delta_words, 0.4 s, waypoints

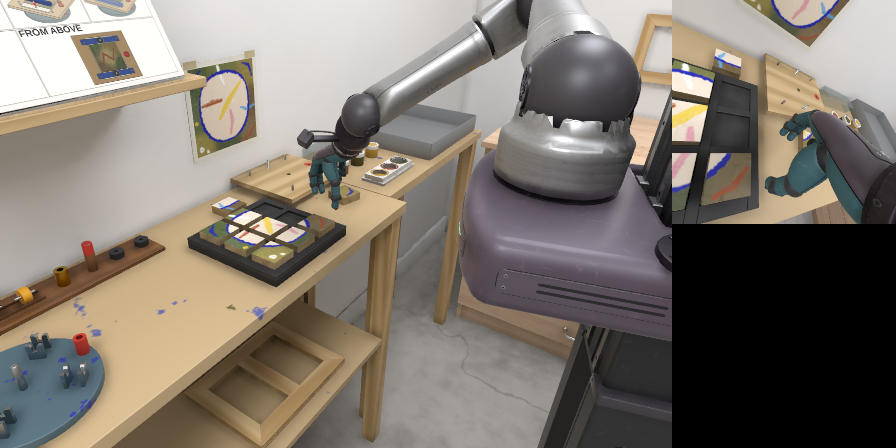R -11 456 946, 1 100 1, -46 0 89, 65, tips 15 7 124, 24 87 125, 6 87 125, -10 40 66, -22 40 59. Base. Camera 1385, 1 49 87, 100 -2 0

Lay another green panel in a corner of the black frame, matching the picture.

R right 21 away 63 cw 39 open 1t500500500i500500500m500501500r500500500l500500500 B500499500
